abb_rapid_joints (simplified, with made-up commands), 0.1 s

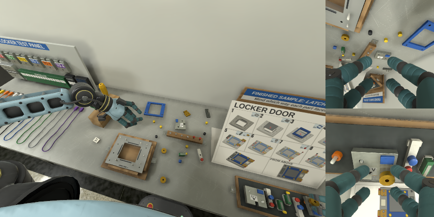R joints 45 119 -87 120 91 -30 -93, 283 -507 67, 29 2 -96, -6 100 0, 28, tips 19 -22 131, 19 23 131, -19 23 131, -19 -23 131. L joints 68 89 -83 129 -80 42 58, 407 210 161, 30 -57 -77, 89 46 0, 21, tips 19 18 131, 19 -19 131, -19 -18 131, -19 18 131. Torso joints 769. Base. Camera 123 20 614, 62 16 -77, 25 -97 0
T_ROB_R: MoveAbsJ [45.0,118.7,-87.4,120.0,91.0,-30.3,-92.7], v10, fine, tool0;
T_ROB_R: g_MoveTo 28.2;
T_ROB_R: Set_thumb [18.6,-21.7,130.8];
T_ROB_R: Set_index [18.6,22.7,130.9];
T_ROB_R: Set_middle [-18.6,23.3,131.1];
T_ROB_R: Set_ring [-18.6,-22.8,130.9];
T_ROB_L: MoveAbsJ [67.8,89.0,-83.4,129.3,-80.0,42.2,58.1], v10, fine, tool0;
T_ROB_L: g_MoveTo 20.5;
T_ROB_L: Set_thumb [18.5,18.2,131.0];
T_ROB_L: Set_index [18.6,-18.5,131.4];
T_ROB_L: Set_middle [-18.6,-17.6,131.2];
T_ROB_L: Set_ring [-18.6,17.6,131.2];
Set_torso [768.8];
Set_base [0.0,0.0,0.0];

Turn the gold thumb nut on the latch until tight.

T_ROB_R: MoveAbsJ [45.6,112.7,-83.7,114.7,91.0,-34.5,-91.1], v300, fine, tool0;
T_ROB_R: g_MoveTo 28.9;
T_ROB_R: Set_thumb [18.6,-22.7,130.9];
T_ROB_R: Set_index [18.6,22.9,131.1];
T_ROB_R: Set_middle [-18.6,23.4,131.0];
T_ROB_R: Set_ring [-18.6,-22.6,130.7];
T_ROB_L: MoveAbsJ [67.7,88.6,-83.4,129.0,-80.1,42.2,58.2], v20, fine, tool0;
T_ROB_L: g_MoveTo 20.7;
T_ROB_L: Set_thumb [18.5,18.3,130.9];
T_ROB_L: Set_index [18.6,-18.5,131.1];
T_ROB_L: Set_middle [-18.6,-17.9,131.3];
T_ROB_L: Set_ring [-18.6,17.9,131.3];
Set_base [-0.1,0.1,0.0];
